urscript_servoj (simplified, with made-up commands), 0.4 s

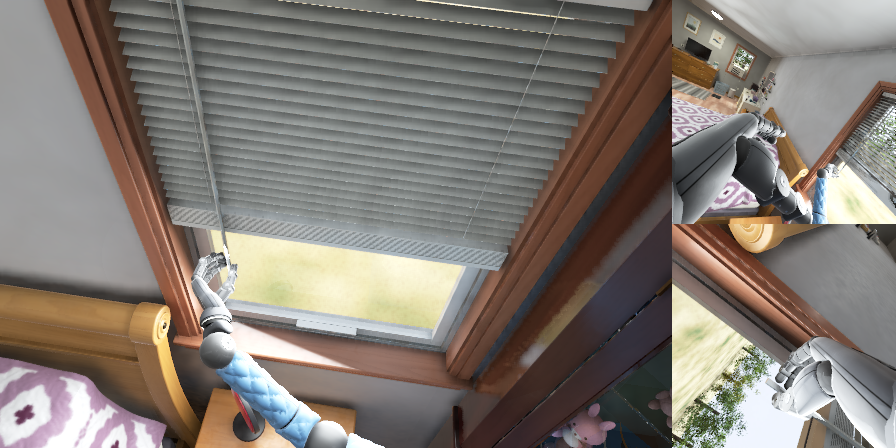R joints 65 19 12 59 -64 -54 -43, 609 -681 1326, -28 -96 -1, 96 -28 0, 13, tips 16 32 124, 25 61 125, 6 61 125, -14 62 121. L joints 111 42 -26 122 90 -88 119, 288 102 1609, 11 -94 -33, -99 -8 -12, 96, tips 17 13 122, 29 -106 124, 6 -107 125, -18 -107 121. Torso joints 474. Camera 326 -73 2229, 4 -66 -75, -99 -13 6
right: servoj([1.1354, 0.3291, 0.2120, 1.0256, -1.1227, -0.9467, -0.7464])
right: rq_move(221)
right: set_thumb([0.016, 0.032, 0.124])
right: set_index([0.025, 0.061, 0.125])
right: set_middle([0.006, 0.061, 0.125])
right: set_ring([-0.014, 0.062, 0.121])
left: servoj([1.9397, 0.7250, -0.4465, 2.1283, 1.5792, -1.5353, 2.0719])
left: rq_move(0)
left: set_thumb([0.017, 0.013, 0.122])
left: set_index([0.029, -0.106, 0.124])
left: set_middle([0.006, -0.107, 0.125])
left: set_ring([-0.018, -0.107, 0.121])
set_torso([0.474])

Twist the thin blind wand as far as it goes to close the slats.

right: servoj([1.3155, 0.3390, 0.1174, 0.6689, -1.3561, -1.0749, -0.4557])
right: rq_move(255)
right: set_thumb([0.017, 0.033, 0.124])
right: set_index([0.023, 0.052, 0.124])
right: set_middle([0.006, 0.051, 0.124])
right: set_ring([-0.014, 0.054, 0.121])
left: servoj([1.9408, 0.7249, -0.4460, 2.1286, 1.5803, -1.5357, 2.0724])
